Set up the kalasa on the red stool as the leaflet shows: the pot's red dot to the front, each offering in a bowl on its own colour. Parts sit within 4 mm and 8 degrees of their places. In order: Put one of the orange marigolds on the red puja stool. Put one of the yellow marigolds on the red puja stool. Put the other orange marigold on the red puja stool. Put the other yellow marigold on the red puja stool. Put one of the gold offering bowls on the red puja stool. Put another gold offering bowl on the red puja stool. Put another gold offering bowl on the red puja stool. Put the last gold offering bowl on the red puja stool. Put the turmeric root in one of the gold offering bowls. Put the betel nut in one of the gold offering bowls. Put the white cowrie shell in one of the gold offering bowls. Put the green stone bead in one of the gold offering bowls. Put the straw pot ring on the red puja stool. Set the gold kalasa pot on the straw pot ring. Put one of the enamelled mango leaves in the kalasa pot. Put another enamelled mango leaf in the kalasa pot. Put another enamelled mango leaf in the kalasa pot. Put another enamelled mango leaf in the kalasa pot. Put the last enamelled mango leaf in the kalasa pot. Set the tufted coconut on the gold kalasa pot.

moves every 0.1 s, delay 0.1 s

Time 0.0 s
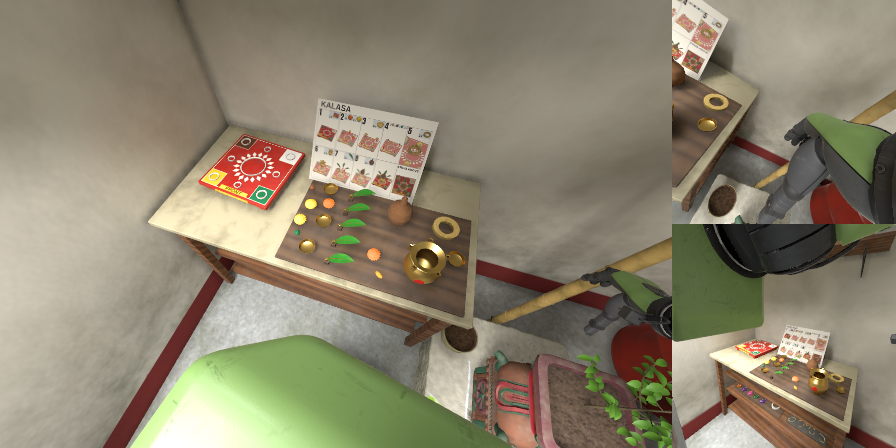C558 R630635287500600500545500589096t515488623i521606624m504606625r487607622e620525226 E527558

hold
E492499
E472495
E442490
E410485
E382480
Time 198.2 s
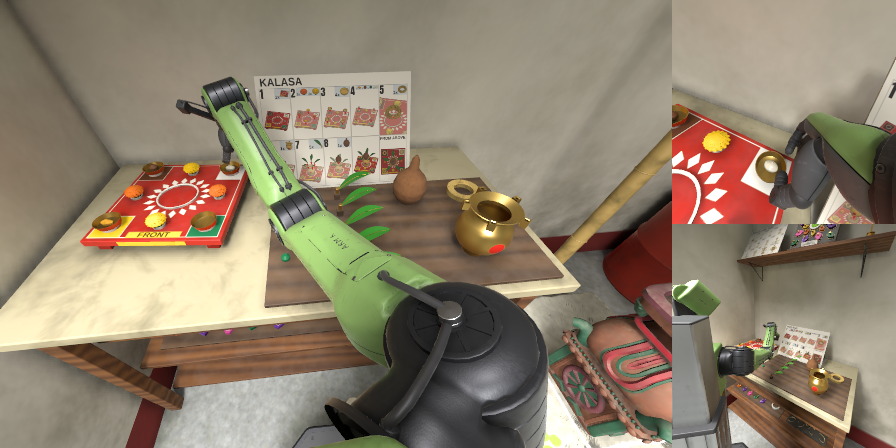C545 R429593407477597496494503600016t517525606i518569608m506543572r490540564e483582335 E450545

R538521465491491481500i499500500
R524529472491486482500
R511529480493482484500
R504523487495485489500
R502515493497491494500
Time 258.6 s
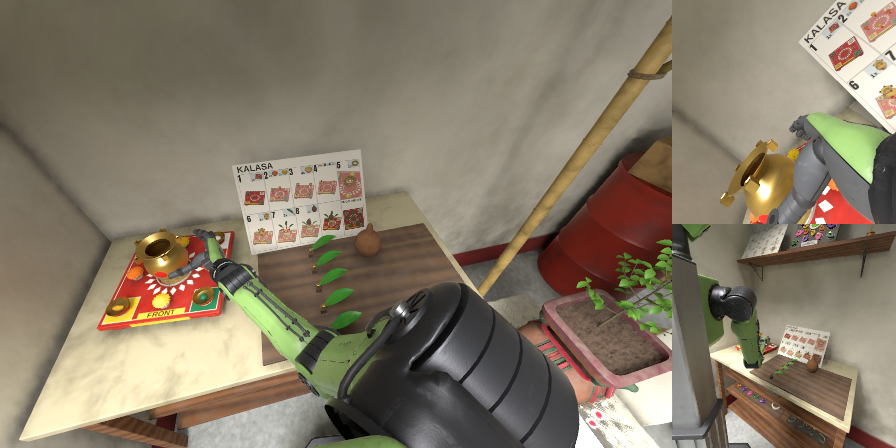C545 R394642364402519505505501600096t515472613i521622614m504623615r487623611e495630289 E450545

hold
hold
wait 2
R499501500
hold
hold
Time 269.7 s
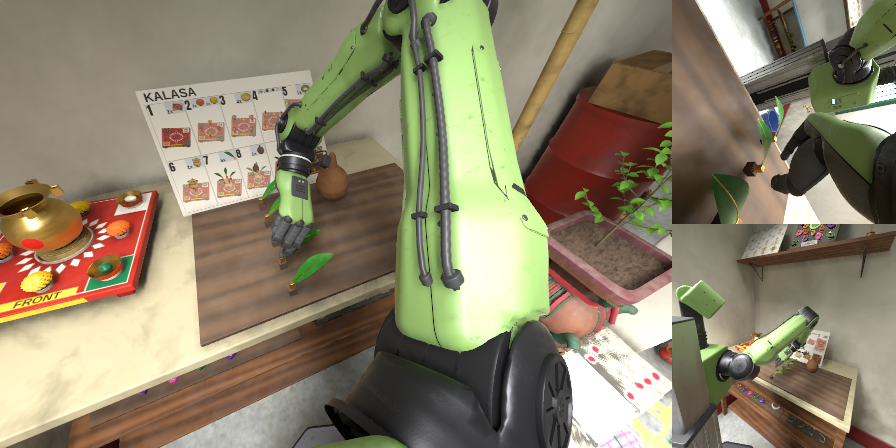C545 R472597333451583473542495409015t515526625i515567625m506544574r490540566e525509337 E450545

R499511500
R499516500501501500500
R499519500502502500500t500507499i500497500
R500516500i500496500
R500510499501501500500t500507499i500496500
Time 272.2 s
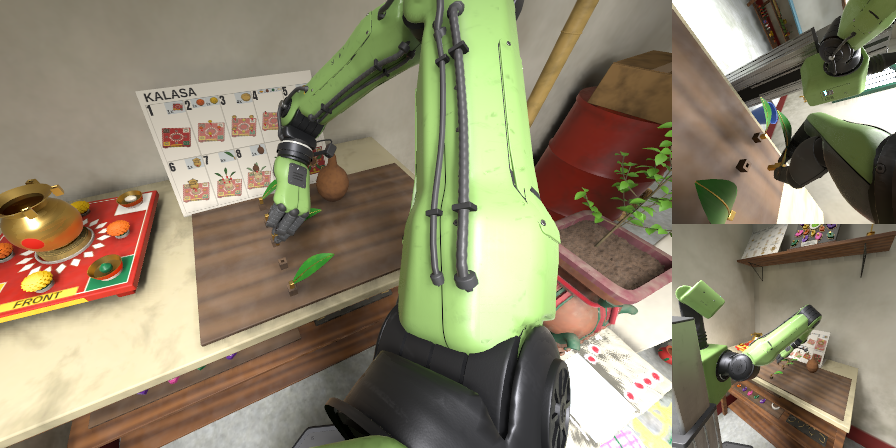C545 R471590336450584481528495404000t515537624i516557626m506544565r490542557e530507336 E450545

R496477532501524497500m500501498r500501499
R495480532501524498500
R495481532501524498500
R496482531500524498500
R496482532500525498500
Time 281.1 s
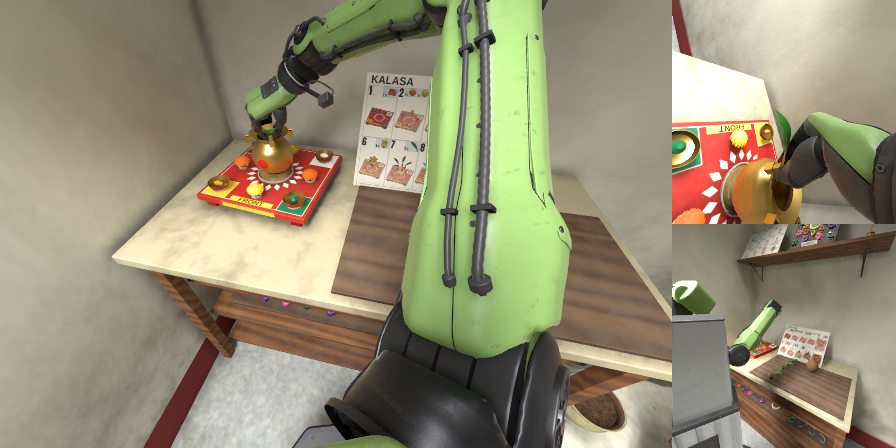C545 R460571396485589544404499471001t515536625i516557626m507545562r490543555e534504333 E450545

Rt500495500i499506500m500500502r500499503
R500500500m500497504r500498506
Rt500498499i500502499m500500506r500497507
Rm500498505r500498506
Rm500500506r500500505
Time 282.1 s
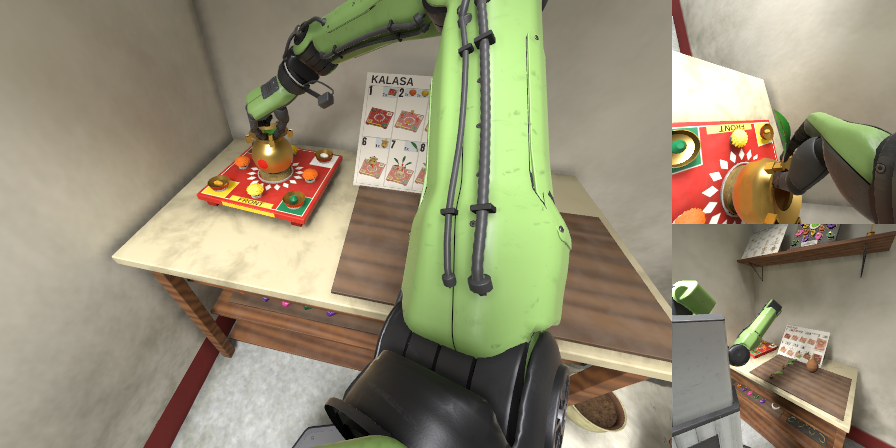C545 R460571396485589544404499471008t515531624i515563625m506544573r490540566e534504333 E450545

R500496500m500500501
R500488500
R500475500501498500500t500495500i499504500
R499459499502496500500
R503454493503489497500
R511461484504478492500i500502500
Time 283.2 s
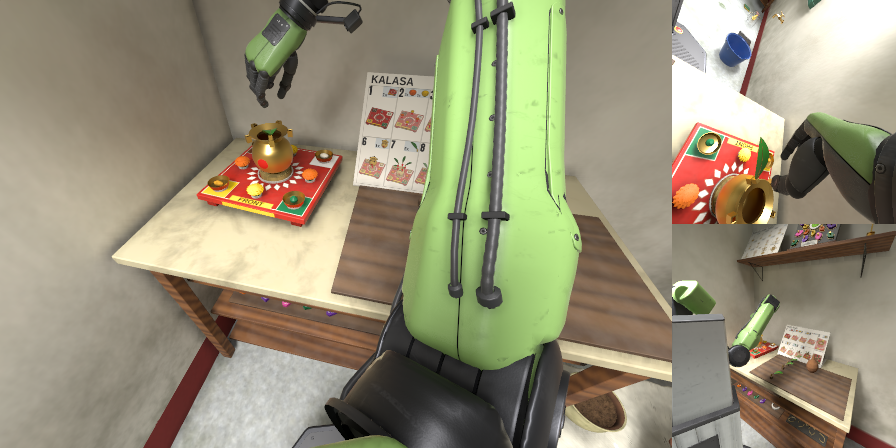C545 R469547385474589538436514424015t515526624i515567625m506544575r490540566e532498328 E450545

R520526482494466497500
R517541484492467499500
R513556486491470501500
R509563488491474503500
R506562489493480503500
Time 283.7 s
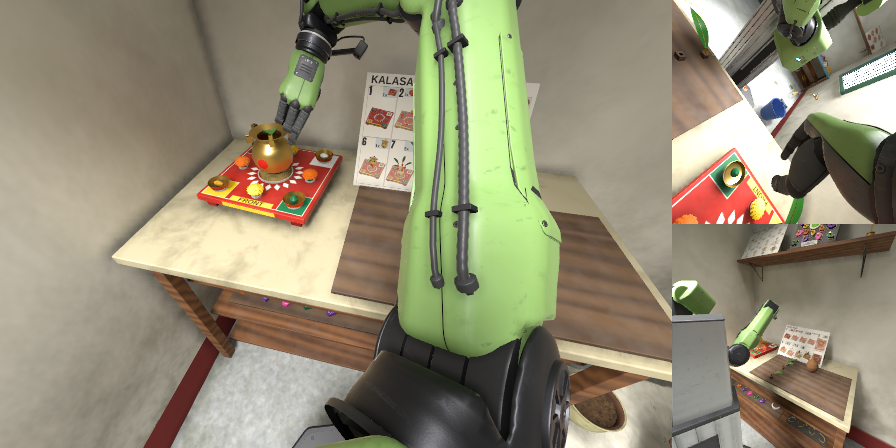C545 R478565375462592507493505400015t515526624i515567625m506544575r490540566e528507336 E450545

R504551491495487503500
R503534494498492502500
R501518497499496501500
R500506499
hold
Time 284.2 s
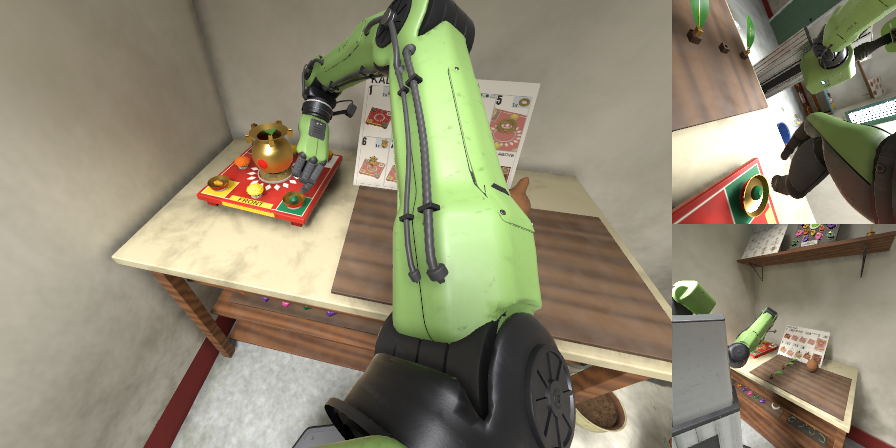C545 R480588370458590490517497402015t515526624i515567625m506544575r490540566e524517341 E450545

hold
B500500497
B500500486
B500500470
R501500500 B500500455
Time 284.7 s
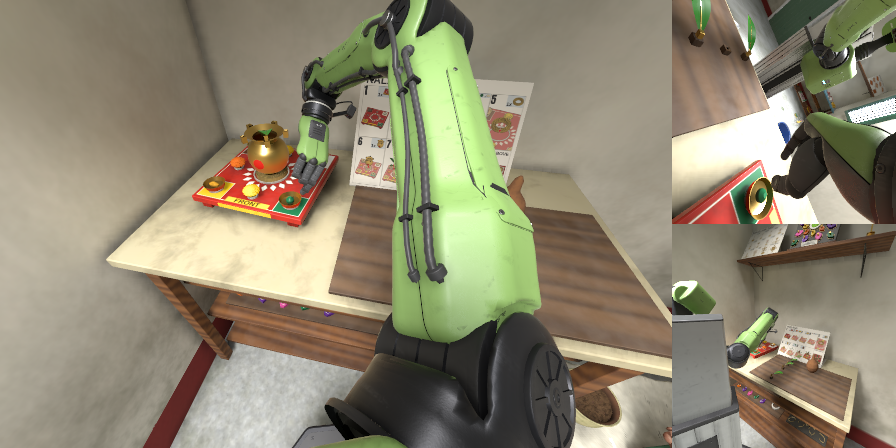C545 R481588370458590490517497401015t515526624i515567625m506544575r490540566e522517342 E450545

R502500500 B500500444
B500500435
R501500500 B500500431
B500500430
B500500434
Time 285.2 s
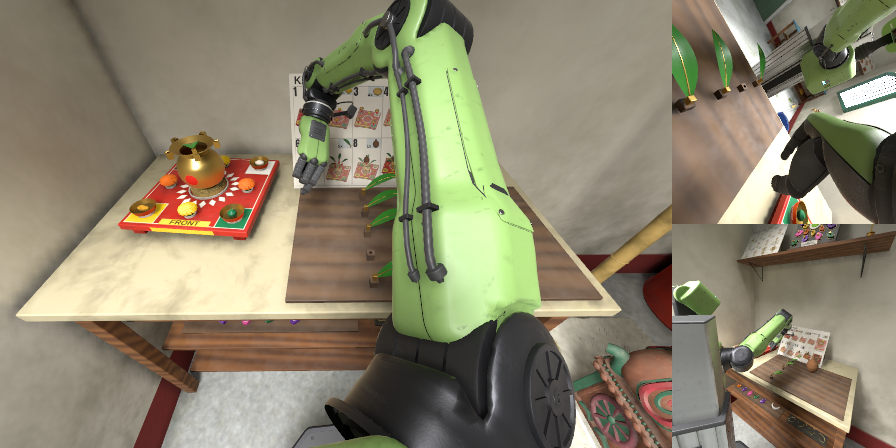C545 R481588370458590490517497401015t515526624i515567625m506544575r490540566e520517342 E450545

B500500442
B500500452
B500500466
R498500499 B500500481
hold
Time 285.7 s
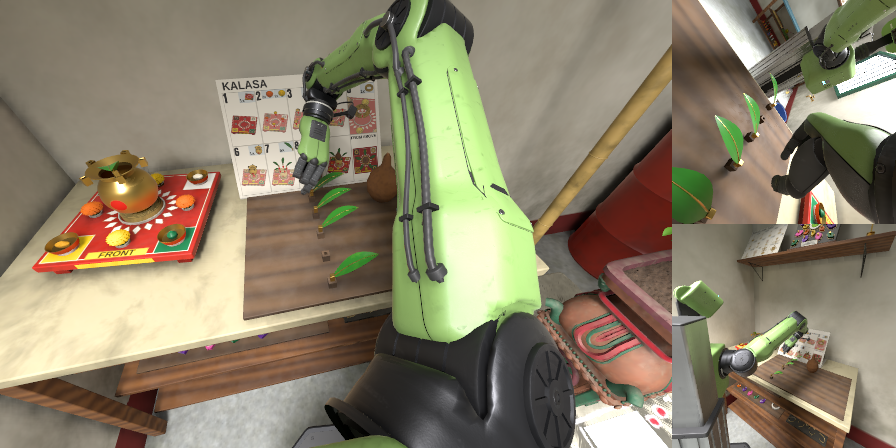C545 R481588370458590490517497401015t515526624i515567625m506544575r490540566e523517342 E450545

hold
hold
hold
hold
R504508501499499500500
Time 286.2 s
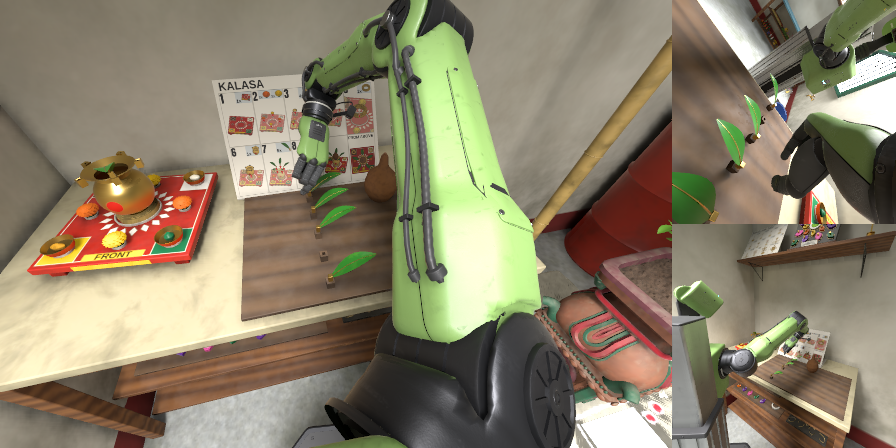C545 R480588370458590490517497401015t515526624i515567625m506544575r490540566e524517342 E450545

R509517502498498501500
R511521503497498501500
R510519502
R506511501
R502503500500500500500
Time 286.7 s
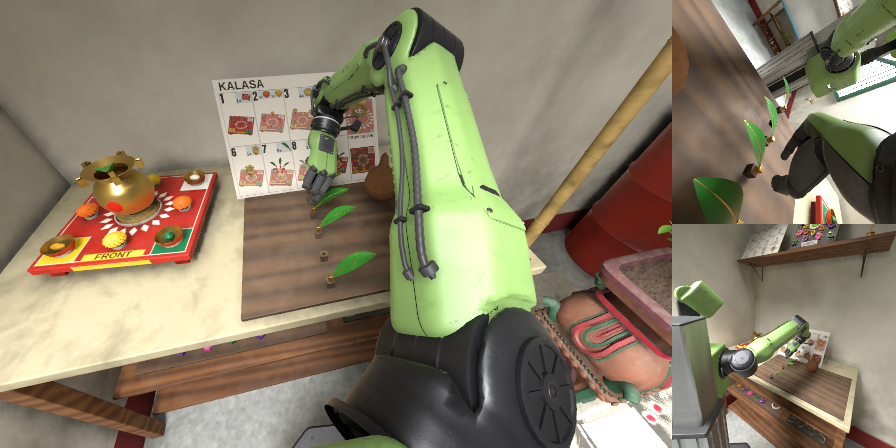C545 R485597371457589486519493402015t515526624i515567625m506544575r490540566e524523344 E450545

hold
hold
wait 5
R500505500
R501510500
R501516500501499500500
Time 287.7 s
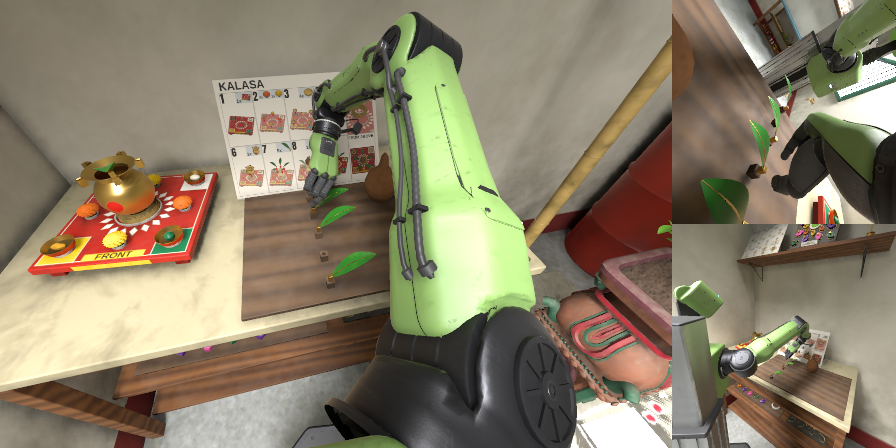C545 R485599371458589486519494402015t515526624i515567625m506544575r490540566e524524344 E450545

R500519500502498499500t500503500i500497500
R499515500t500504500i500496500
R499510500501499500500
Rt500503500i500496500
R500501500t500503500i500496500
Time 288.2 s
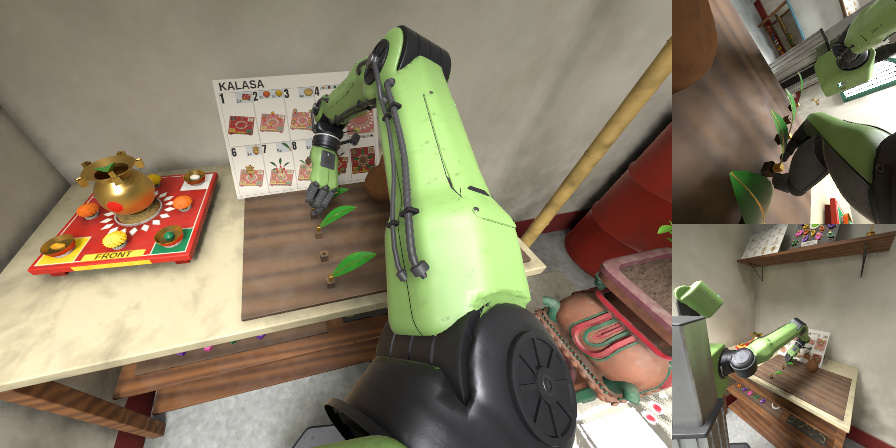C545 R486606371458590487522495402009t515529624i515564625m506543574r490540566e522527346 E450545

Ri500496500
Rt500503500i500496500
R500500500t500503500i500496500
Ri500496500
Rt500503500i501495500
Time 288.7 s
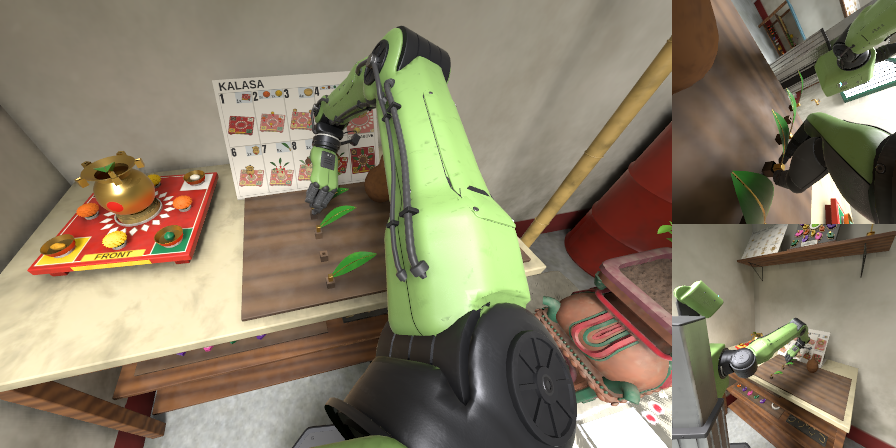C545 R486606371458590487522496402002t515534624i516558625m506543574r490540566e522527346 E450545

Rt500503500i501495500
Rt500501501i500500499
Rt500503499i500495498m500500499r500500499
Rt501507498i501491497m500500497r500500497
R500496500t501508497
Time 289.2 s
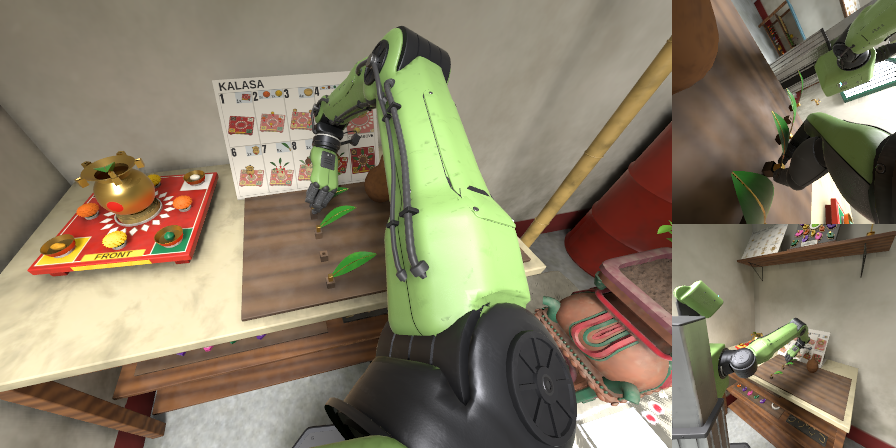C545 R486606371458590487521496402000t515535624i516556625m506544574r490540566e522527346 E450545

R500491500499500500500i502491497m500500497r500500497
R499487501t501508498m500500497r500500497
R498485500500502500500m500500497
R495484501501508499500m500500497r500500497
R492485502503514498500t501509497m500500497r500500497
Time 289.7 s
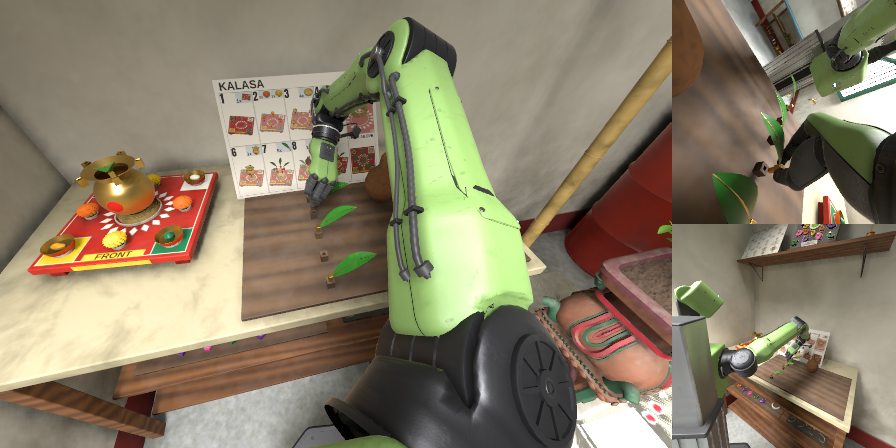C545 R485601371458590487519495402000t515535624i517554625m506544569r490540561e523525345 E450545

R491488505504519499500
R491492508504522500500m500500497r500501497
R490494510504524501500
R490495511503525503500m500500497
R490496511502524505500m500501498r500501499
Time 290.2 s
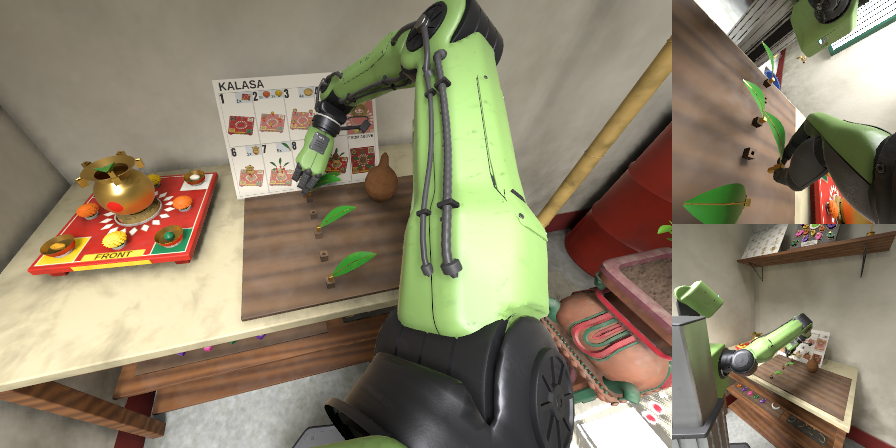C545 R480595376459590511479502402000t515535624i517555625m506544565r490541557e533519342 E450545

R490496512502524506500
R490495513501524507500
R490494514501523508500
R490494514501523510500
R490495514500522511500
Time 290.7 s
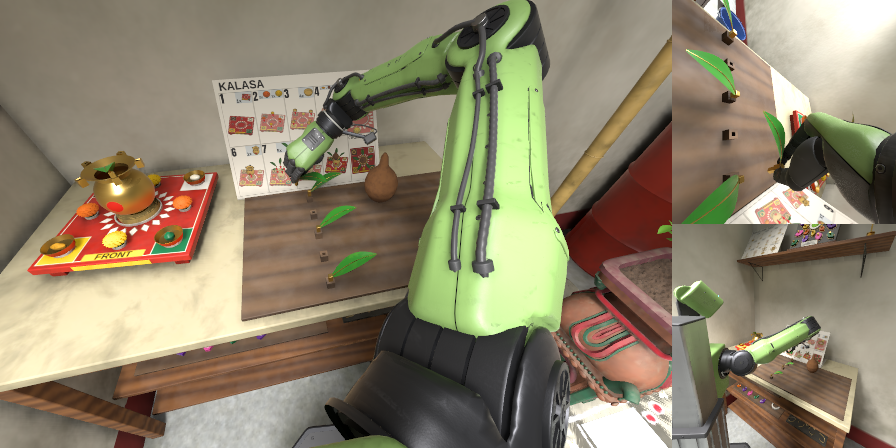C545 R474593384458585532438499422000t515535624i517555625m506545563r490542556e547521339 E450545

R491495514500522512500
R492494514500521513500
R493493514501521514500
R494493514501521515500
R495493514501520515500
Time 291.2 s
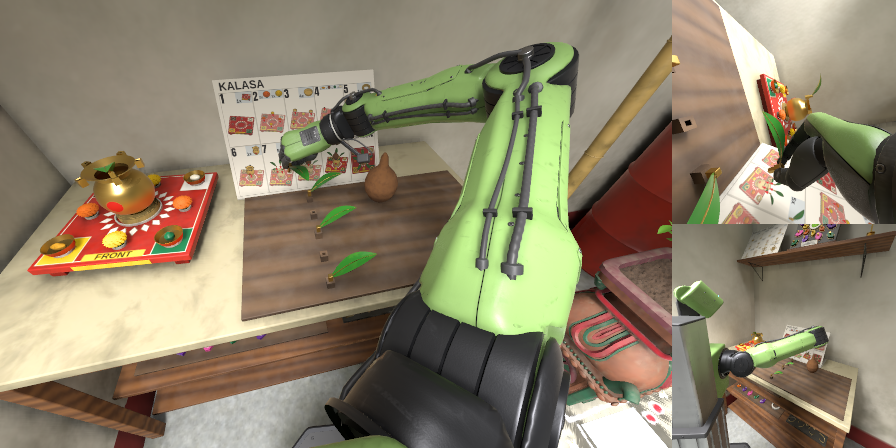C545 R469589393456574551414480453000t515535624i517555625m506545563r490542556e560529337 E450545

R496492513501520515500
R497492512501520515500
R499493511502520515500
R501494509502520514500
R502495508501521514500
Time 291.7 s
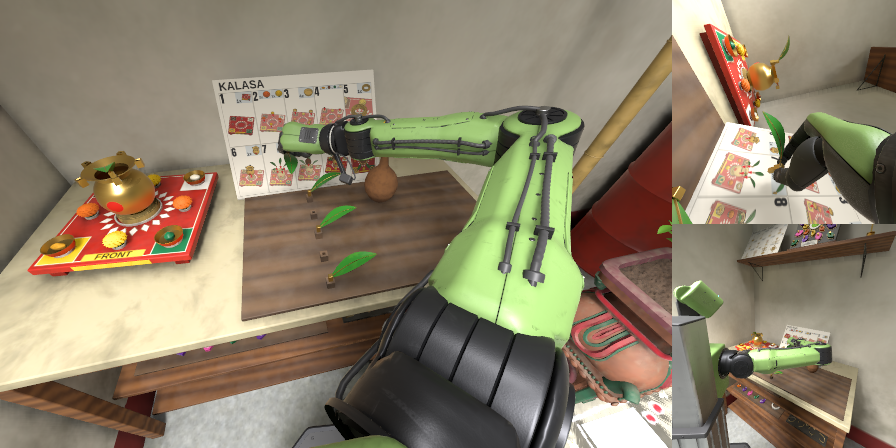C545 R468584400460561569411455487000t515535624i517555625m506545563r490542556e570547335 E450545

R504496507501522513500
R506497506501522511500
R508499505499523509500
R509500505498523508500t502509498i500492498m500500499r499501500
R508502503497521505500
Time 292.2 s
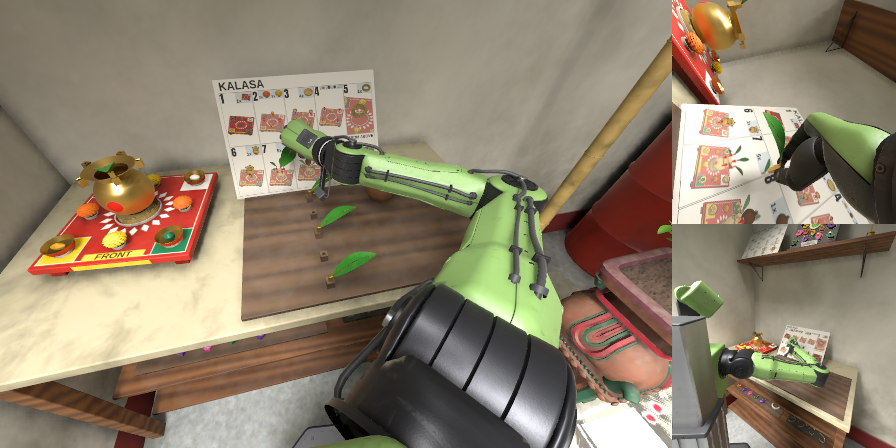C545 R472583404479554581425438523000t515535624i517555625m506545563r490542556e570573332 E450545

R506503500496517503500
R503503499496512501500
R502502499497507500500
R501500499
R500499500500501500500
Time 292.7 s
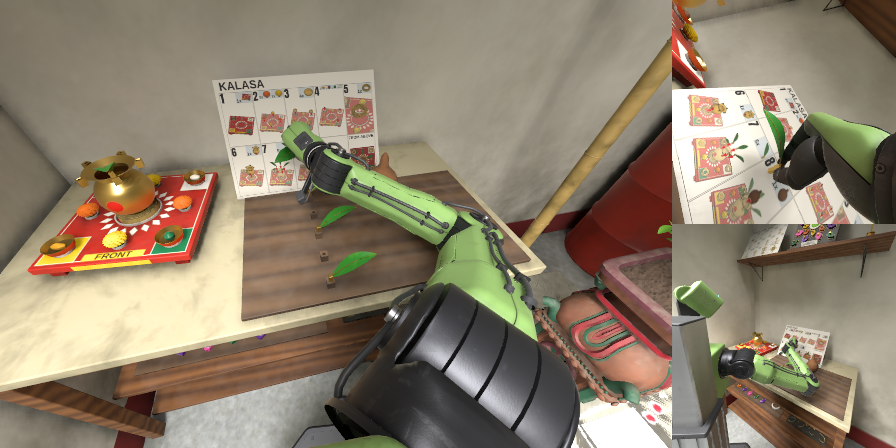C545 R476585404496559581436437543000t516536624i516555626m506545562r489543556e561592331 E450545

R500499500
hold
hold
R500497500e501496500
R500492500e501491500
